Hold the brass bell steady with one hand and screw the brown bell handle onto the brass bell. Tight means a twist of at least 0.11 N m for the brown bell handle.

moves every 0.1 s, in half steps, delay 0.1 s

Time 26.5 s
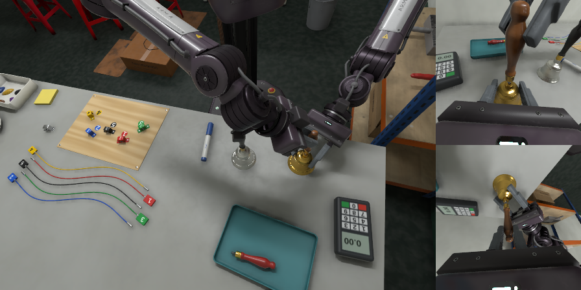C561 R536618314567574508490498600021e437548369 L533644311437545436429500570046e612573410

R500504502 L500502502
R500504502500500502500
R500504502500502502500
R500504502500516502500
R500504502500532502500
R500504502500538500500
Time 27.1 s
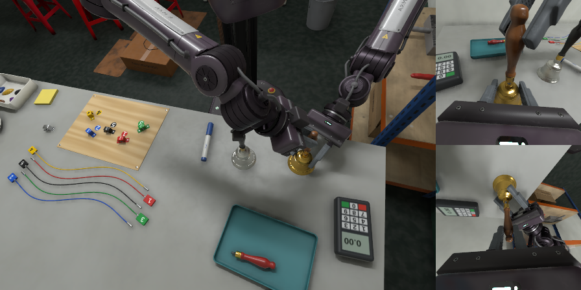C561 R536618314567574505495498600021e436548369 L533644311437545436429500570046e612573410

R498504502502538500500
R500502502502538500500
R500502502502538500500
R500502502502540500500
R500502500502540500500
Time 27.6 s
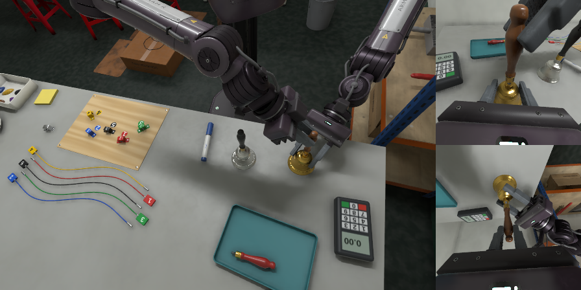C561 R536618314565573480531498595021e429549371 L533644311437545436429500570046e612573410

R500502500500538500500
R500502502500536500500
R498498500502522500500e516490499
R500494500502508500500
R500492502
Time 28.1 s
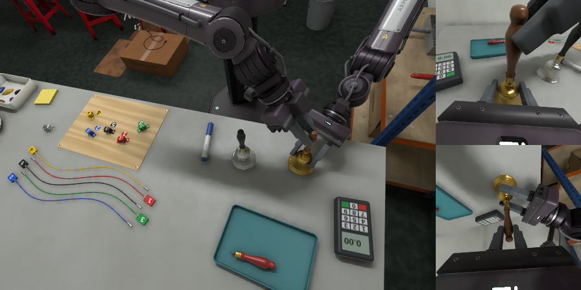C561 R536618314556574462559498581020e430547371 L533644311437545436429500570046e612573410

hold
hold
R500494502
R500496502498500500514
hold
hold
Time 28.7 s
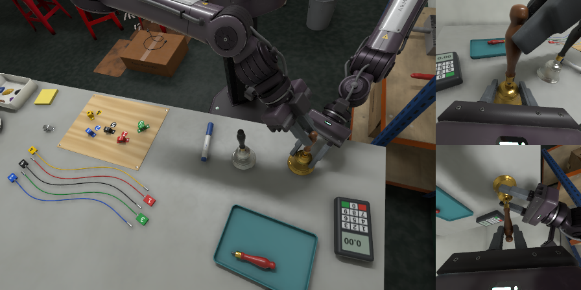C561 R536618314555574461560498580020e431546371 L533644311437545436429500570046e613573410

hold
hold
hold
R500502502502500500500
R500502502504500504500
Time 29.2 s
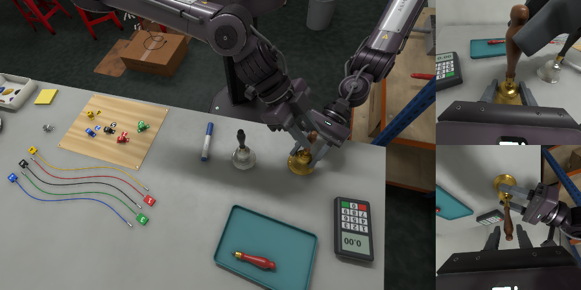C561 R536618314555574461560498580034e431546371 L533644311437545436429500570046e612573410

R500502502507500510500
R500502502513500519500
R500504502517500525500
R502504502519500527500
R500502502519500527500
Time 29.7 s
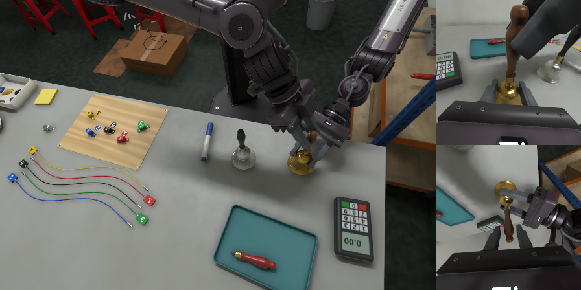C561 R536619314545584469560498580034e439543370 L533644311437545436429500570046e612573410

R498500502519500527500
R498502502519500527500
R500502502519500527500
R498502502519500527500
R498502502519500527500
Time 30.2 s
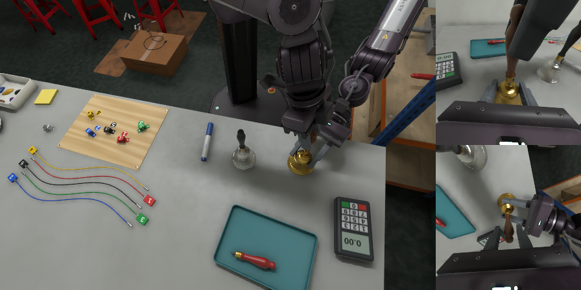C561 R536620314519597487560499580034e467539372 L533644311437545436429500570046e612573410

R498500504517500525500
R498498504513500521500
R498498504509494514500
R500498502504460506500
R498498502500424502500
